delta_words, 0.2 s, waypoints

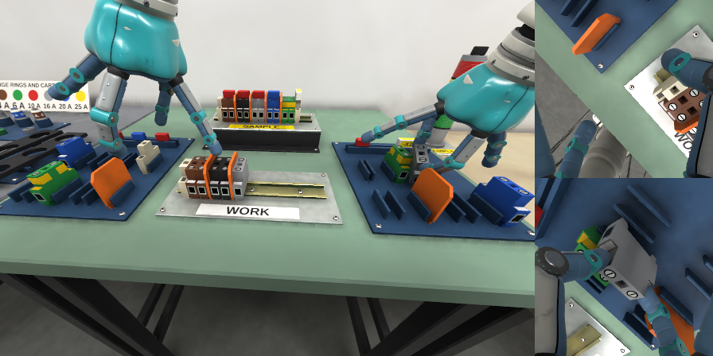R 243 148 268, -9 94 33, -19 31 -93, 33, tips 0 -23 122, 92 0 112, 0 24 122, -92 0 112. L -158 96 235, -35 94 2, 7 0 100, 75, tips 0 44 123, 95 0 110, 0 -44 123, -94 0 111. Base. Head 7 36. Camera 206, 0 59 81, 100 0 0

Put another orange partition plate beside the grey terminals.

R right 1 up 16 tipaway 0 close 15t500528482i495500504m500459470r505500504 L left 46 down 13 near 6 tipleft 1 open 7t500503500i502500498m500496500r497500498 B500500500
